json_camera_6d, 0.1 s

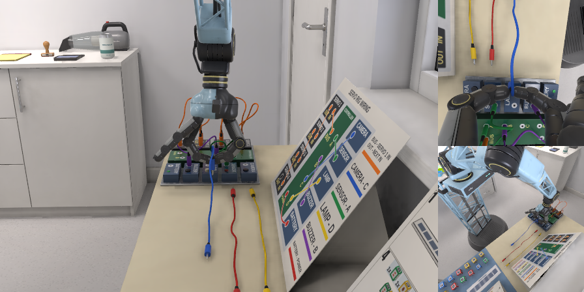R -16 39 1122, -4 99 12, -100 -3 -1, 4, tips 0 -15 158, 30 126 156, 0 12 161, -30 125 156. Base. Camera 463, -2 -94 -33
{"arm": {"position": [-0.016, 0.039, 1.122], "rotation": [0.004, 0.117, -0.993, -0.999, -0.035, -0.008], "gripper": 0.004, "thumb": [0.000, -0.015, 0.158], "index": [0.030, 0.126, 0.156], "middle": [0.000, 0.012, 0.161], "ring": [-0.030, 0.125, 0.156]}, "base": [0.000, 0.000, 0.000]}

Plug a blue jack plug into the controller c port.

{"arm": {"position": [-0.019, 0.007, 1.115], "rotation": [0.025, 0.096, -0.995, -1.000, -0.011, -0.026], "gripper": 0.000, "thumb": [0.000, 0.002, 0.146], "index": [0.030, 0.126, 0.156], "middle": [0.000, -0.015, 0.140], "ring": [-0.030, 0.125, 0.156]}, "base": [0.000, 0.000, 0.000]}
